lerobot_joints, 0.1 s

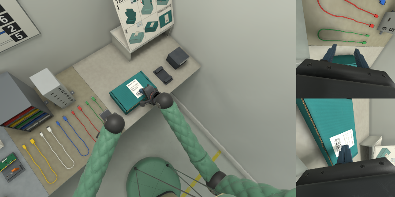R joints -3 1 -13 111 5 -62 84, 694 -81 125, 68 23 -70, 66 23 72, 0. L joints 8 26 -37 116 5 -93 -31, 614 159 112, 39 13 -91, 87 28 41, 56. Torso joints 945. Base. Camera 411 126 956, 25 -25 -93, -40 -91 14
{"right_j1.pos": -3.2, "right_j2.pos": 0.9, "right_j3.pos": -13.2, "right_j4.pos": 111.4, "right_j5.pos": 4.7, "right_j6.pos": -62.2, "right_j7.pos": 83.8, "right_grip.pos": 0, "left_j1.pos": 7.8, "left_j2.pos": 26.2, "left_j3.pos": -36.5, "left_j4.pos": 116.2, "left_j5.pos": 5.1, "left_j6.pos": -93.0, "left_j7.pos": -31.0, "left_grip.pos": 51, "t1.pos": 945.2, "forward.pos": 0.0, "left.pos": 0.0, "turn_left.pos": 0.0}

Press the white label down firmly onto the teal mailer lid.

{"right_j1.pos": 4.4, "right_j2.pos": -1.2, "right_j3.pos": -13.8, "right_j4.pos": 104.2, "right_j5.pos": 3.0, "right_j6.pos": -72.9, "right_j7.pos": 84.9, "right_grip.pos": 0, "left_j1.pos": 7.7, "left_j2.pos": 26.2, "left_j3.pos": -36.5, "left_j4.pos": 116.4, "left_j5.pos": 5.0, "left_j6.pos": -93.1, "left_j7.pos": -31.0, "left_grip.pos": 51, "t1.pos": 945.0, "forward.pos": 0.0, "left.pos": 0.0, "turn_left.pos": 0.0}
